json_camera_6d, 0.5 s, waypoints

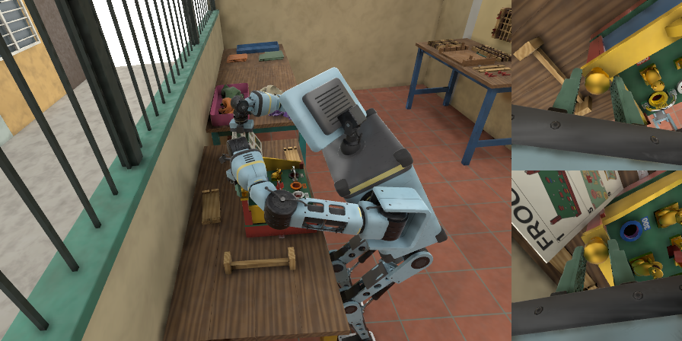R -60 -142 1575, 8 81 58, 98 6 -21, 29. L -49 82 1262, 8 81 59, 71 -46 54, 38. Base. Camera 1065, -8 -81 -58
{"right": {"position": [-0.060, -0.142, 1.575], "rotation": [0.204, -0.585, 0.785, 0.976, 0.059, -0.209], "gripper": 0.029}, "left": {"position": [-0.049, 0.082, 1.262], "rotation": [-0.702, -0.371, 0.607, 0.707, -0.460, 0.537], "gripper": 0.038}, "base": [0.000, 0.000, 0.000]}

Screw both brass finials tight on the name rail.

{"right": {"position": [-0.059, -0.143, 1.577], "rotation": [0.221, -0.588, 0.778, 0.972, 0.064, -0.228], "gripper": 0.000}, "left": {"position": [-0.049, 0.081, 1.264], "rotation": [-0.703, -0.371, 0.607, 0.706, -0.462, 0.536], "gripper": 0.038}, "base": [0.000, 0.000, 0.000]}
